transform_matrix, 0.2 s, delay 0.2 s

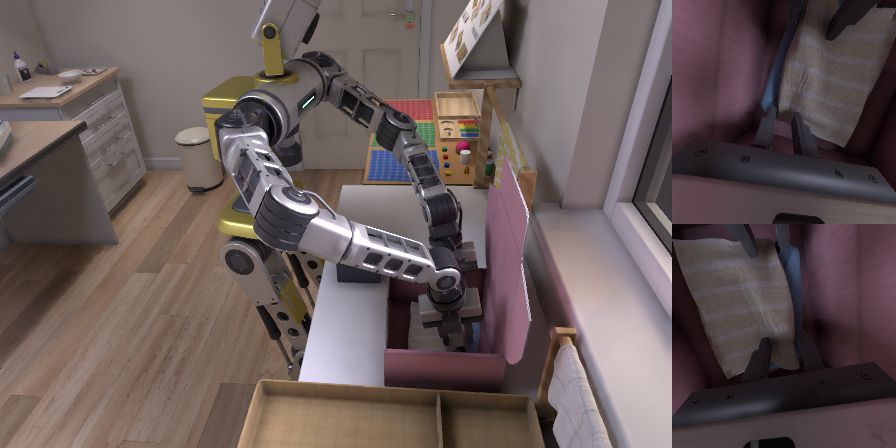R 512 -301 67, 19 20 -96, 96 18 23, 36. L 499 -187 66, 26 -20 -95, -96 -18 -22, 23. Base. Camera 534 -1022 810, -29 78 -55, 95 31 -6
right matrix: -0.218 0.956 0.194 0.512 0.963 0.179 0.201 -0.301 0.157 0.230 -0.960 0.067; gripper: 0.036
left matrix: 0.128 -0.958 0.256 0.499 -0.963 -0.181 -0.199 -0.187 0.237 -0.221 -0.946 0.066; gripper: 0.023
base: 0.000 0.000 0.000

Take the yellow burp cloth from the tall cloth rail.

right matrix: -0.218 0.956 0.194 0.518 0.963 0.179 0.201 -0.301 0.157 0.231 -0.960 0.079; gripper: 0.039
left matrix: 0.129 -0.958 0.257 0.498 -0.963 -0.182 -0.198 -0.184 0.236 -0.222 -0.946 0.082; gripper: 0.026
base: 0.000 0.000 0.001
